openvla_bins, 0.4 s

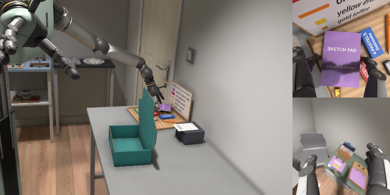R -195 -59 496, 52 74 -43, -55 -10 -83, 126, tips 0 -75 145, 23 74 147, 0 74 147, -23 74 147. L 87 54 1742, 36 89 29, -12 35 -93, 121, tips 0 70 145, 23 -98 133, 0 -69 147, -23 -98 133. Base. Camera 695, 8 -93 -35

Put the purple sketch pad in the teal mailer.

128 128 128 128 128 128 255 128 128 128 128 128 128 128 128 128 128 128 128 128 130 129 128 128 128 231 128 128 127 128 128 128 128 129 127 128 128 128 128 128 128
